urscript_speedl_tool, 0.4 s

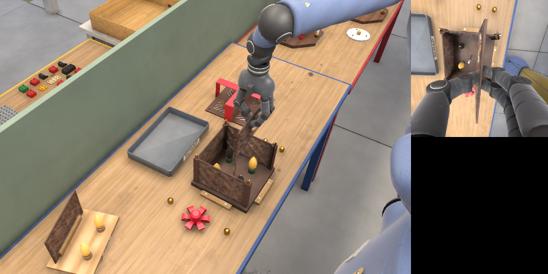R 164 845 904, 1 100 -2, 86 -2 -51, 0, tips 0 -11 176, 15 11 178, -15 10 178. Base. Camera 1161, 2 72 70, 100 -2 0

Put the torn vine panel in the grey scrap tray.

speedl(in_tool([0.033, -0.238, 0.004, 0.18, 0.01, -0.01]), a=5)
rq_move(255)
set_thumb([0.000, 0.000, 0.000])
set_index([0.000, 0.000, 0.000])
set_middle([0.000, 0.000, 0.000])
set_base([0.000, 0.000, 0.000])
